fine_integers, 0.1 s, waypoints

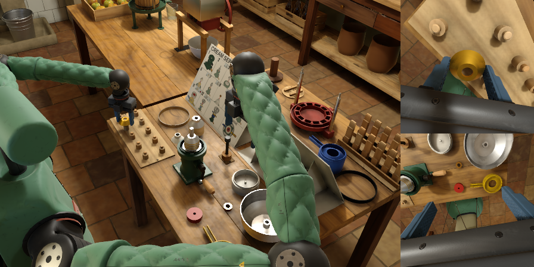R 634 -182 393, 0 0 -100, 0 -100 0, 110. L 520 460 58, 0 0 -100, 58 -82 0, 56. Base. Camera 68 -828 1112, 42 64 -65, 84 -55 0
63393,-18188,39328,31388,1,-35,11000,52004,45977,5798,29928,9504,22,5608,0,0,0

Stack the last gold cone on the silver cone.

63395,-18267,39328,31400,1,-16,11000,52032,46055,8305,29935,9500,77,5000,0,0,0
